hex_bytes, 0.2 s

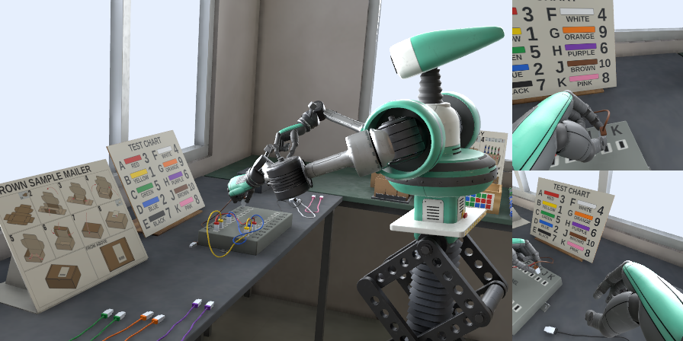R 127 432 2293, -9 87 -49, -99 -1 16, 10, tips 15 29 124, 15 64 125, 6 44 74, -10 41 66, -22 39 60. L -9 545 2077, 17 79 59, 96 1 -28, 1, tips 13 -36 124, 16 -60 125, 6 -44 64, -10 -43 57, -22 -42 52. Base. Camera 635, 1 21 98, 100 -6 0

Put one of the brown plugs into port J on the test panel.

800800800800800800E63800800800800800800800800800800800800800800800800800800800800800FFF800800800800800800800800800800800800800800800800800800
